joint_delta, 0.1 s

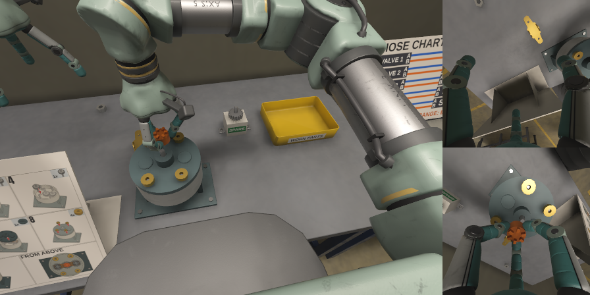R joints 98 6 -83 98 -121 119 130, 419 57 222, 0 0 -100, -24 97 0, 25, tips 0 -20 145, 18 10 146, -18 11 145. L joints 121 39 -110 77 -106 117 -94, 553 288 309, 0 0 -100, 0 -100 0, 142, tips 0 82 147, 71 -41 147, -71 -41 147. Torso joints 342. Camera 100 -12 569, 60 -11 -79, -18 -98 0

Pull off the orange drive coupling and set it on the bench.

R521537468404516488372485t500524487i470483479m530482478 L499499500498500500499500
